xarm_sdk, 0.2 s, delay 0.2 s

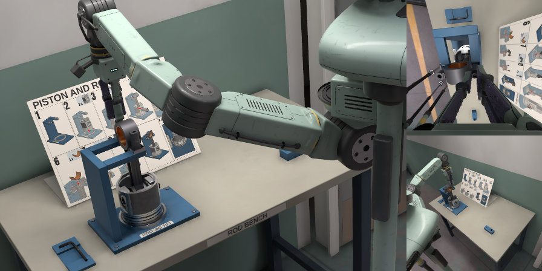R 759 123 1053, 0 0 -100, 86 -50 0, 10. Base. Camera -239 1142 1711, 53 -71 -47, -83 -54 -11
arm.set_servo_cartesian([758.6, 122.8, 1053.0, -179.8, 0.0, 59.9])
arm.set_gripper_position(69)
base.move(0.0, 0.0, 0.0)

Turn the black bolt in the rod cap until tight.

arm.set_servo_cartesian([758.9, 123.1, 1052.9, -180.2, 0.2, 3.7])
arm.set_gripper_position(0)
base.move(0.0, -0.2, 0.0)
